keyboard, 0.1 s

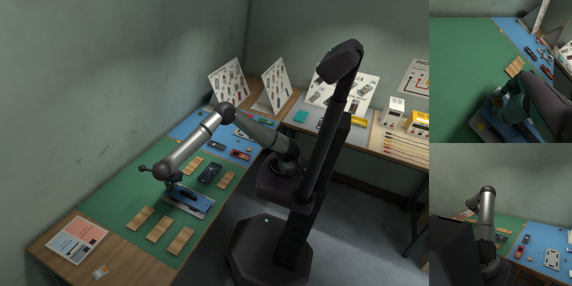R -156 964 889, 0 100 1, 24 -1 97, 10, tips 15 30 124, 15 64 125, 7 45 62, -10 43 56, -22 42 51. Base. Camera 1012, 3 62 79, 100 -5 0

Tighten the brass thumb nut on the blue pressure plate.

> x10 thumb -2 -8 2 index -1 8 3
